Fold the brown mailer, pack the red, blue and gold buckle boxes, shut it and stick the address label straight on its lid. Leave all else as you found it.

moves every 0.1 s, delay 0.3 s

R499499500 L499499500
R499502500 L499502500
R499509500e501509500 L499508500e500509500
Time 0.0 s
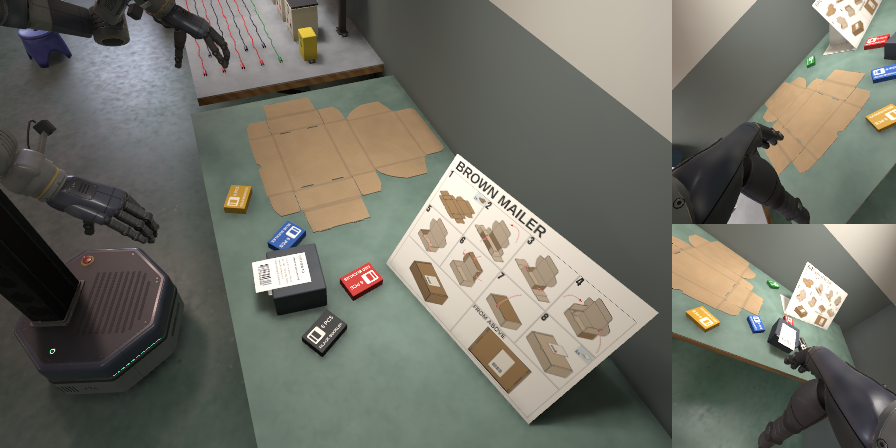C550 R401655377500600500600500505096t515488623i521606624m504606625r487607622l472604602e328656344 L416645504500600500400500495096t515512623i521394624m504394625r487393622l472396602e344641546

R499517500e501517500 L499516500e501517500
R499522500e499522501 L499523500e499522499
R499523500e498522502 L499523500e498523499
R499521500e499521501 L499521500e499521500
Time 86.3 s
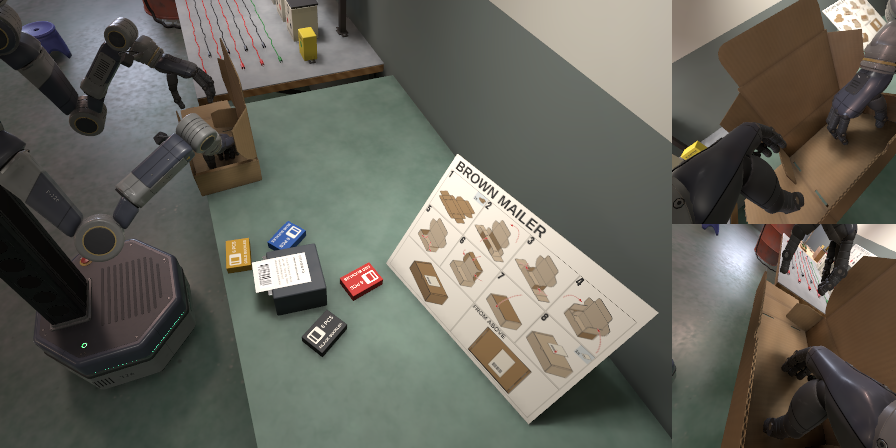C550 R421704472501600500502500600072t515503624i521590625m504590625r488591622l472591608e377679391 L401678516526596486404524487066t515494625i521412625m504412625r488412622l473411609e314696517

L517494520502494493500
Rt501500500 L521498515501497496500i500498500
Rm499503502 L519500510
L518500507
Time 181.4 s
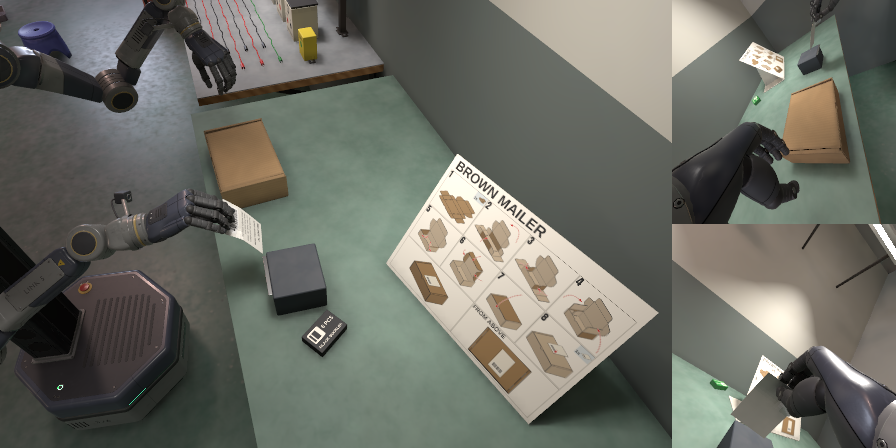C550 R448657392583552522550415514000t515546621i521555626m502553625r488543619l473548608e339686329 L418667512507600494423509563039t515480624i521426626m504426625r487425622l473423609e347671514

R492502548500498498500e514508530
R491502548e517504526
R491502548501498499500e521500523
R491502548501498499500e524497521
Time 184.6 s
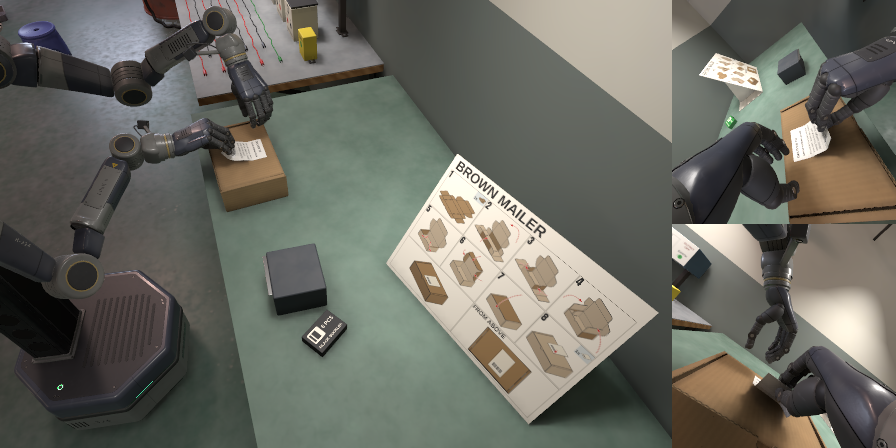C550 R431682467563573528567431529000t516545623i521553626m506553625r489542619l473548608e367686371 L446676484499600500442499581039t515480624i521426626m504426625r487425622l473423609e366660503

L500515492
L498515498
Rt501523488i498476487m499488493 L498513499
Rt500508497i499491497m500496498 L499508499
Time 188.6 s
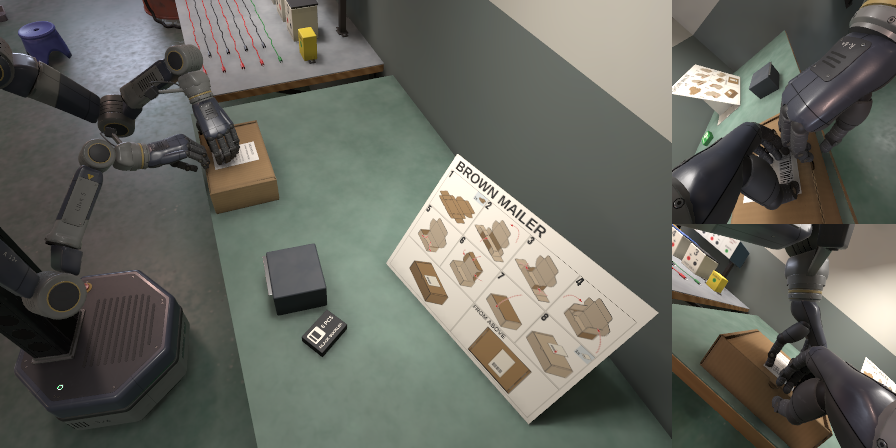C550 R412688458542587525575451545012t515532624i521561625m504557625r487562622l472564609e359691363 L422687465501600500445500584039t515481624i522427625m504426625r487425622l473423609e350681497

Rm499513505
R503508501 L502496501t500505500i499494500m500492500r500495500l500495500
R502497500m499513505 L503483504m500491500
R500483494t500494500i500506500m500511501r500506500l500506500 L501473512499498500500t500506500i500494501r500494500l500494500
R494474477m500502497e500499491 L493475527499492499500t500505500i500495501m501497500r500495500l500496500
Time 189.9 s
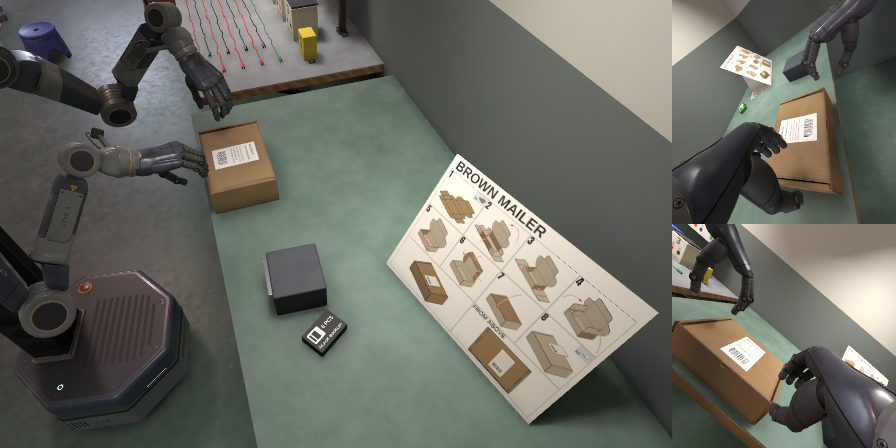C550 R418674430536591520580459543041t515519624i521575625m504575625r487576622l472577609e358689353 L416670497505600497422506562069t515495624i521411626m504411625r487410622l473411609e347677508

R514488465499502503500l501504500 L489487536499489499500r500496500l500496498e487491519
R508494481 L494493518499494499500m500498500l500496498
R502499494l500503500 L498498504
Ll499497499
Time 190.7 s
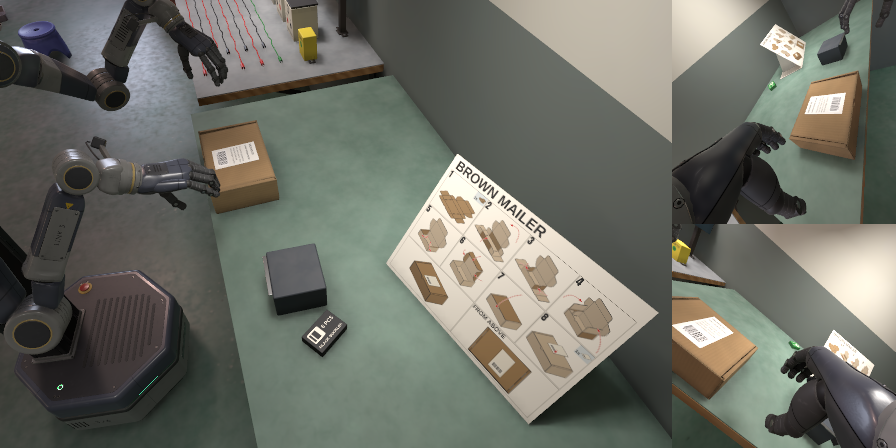C550 R426668411531594516584465541063t514508624i521585625m504585625r487586622l473588609e361685345 L410663517508600496411509545083t515502624i521404626m504404625r487404622l472404607e339673519

L500500498
hold
hold
hold
hold
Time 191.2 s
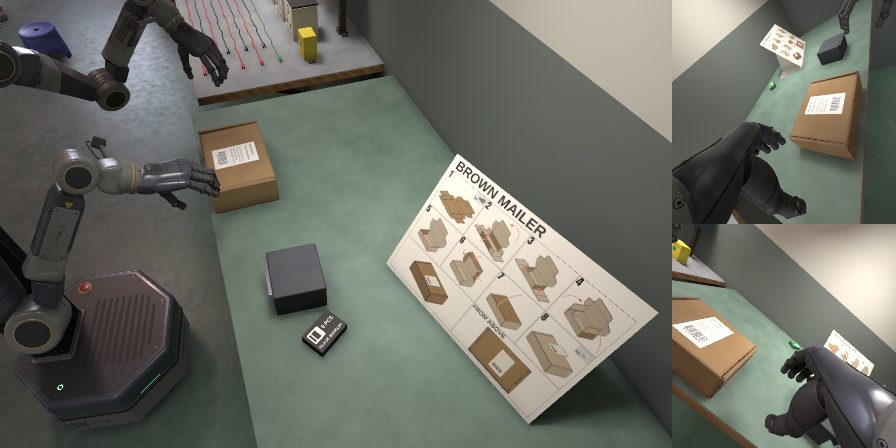C550 R426668411531594516584465541063t514508624i521585625m504585625r487586622l473588609e361685345 L410663516508600496411509545083t515502624i521404626m504404625r487404622l472403606e339673518

hold
hold
hold
hold
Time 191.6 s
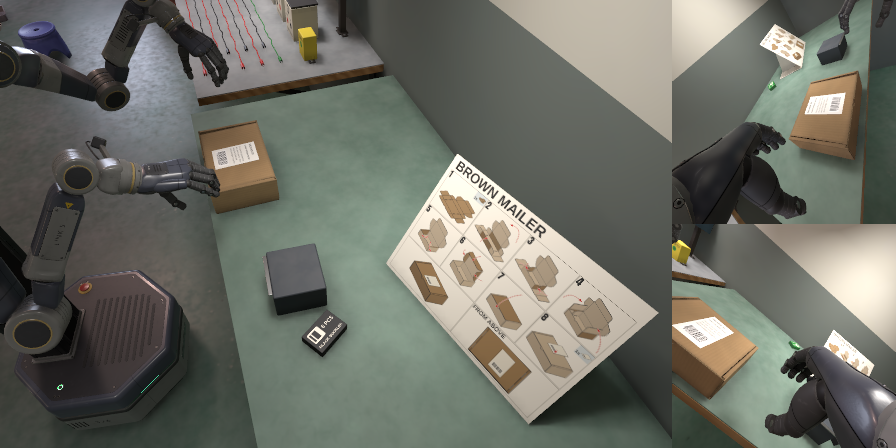C550 R426668411531594516584465541063t514508624i521585625m504585625r487586622l473588609e361685345 L410663516508600496411509545083t515502624i521404626m504404625r487404622l472403606e339673518

hold
hold
hold
hold
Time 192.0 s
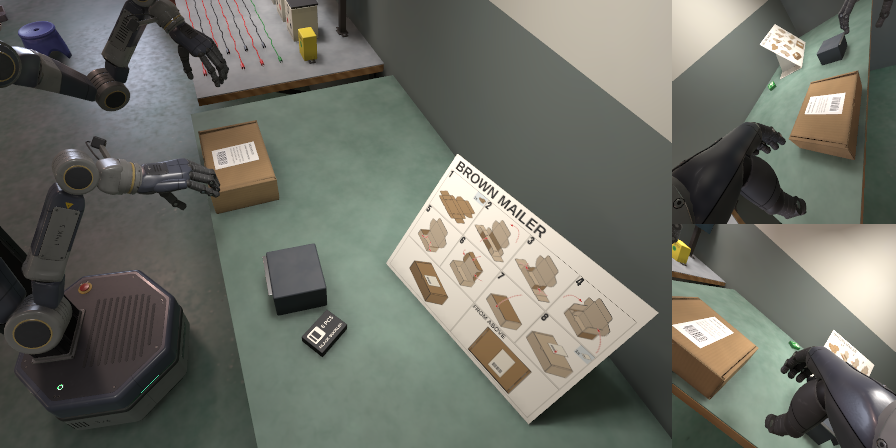C550 R426668411531594516584465541063t514508624i521585625m504585625r487586622l473588609e361685345 L410663516508600496411509545083t515502624i521404626m504404625r487404622l472403606e339673518

done
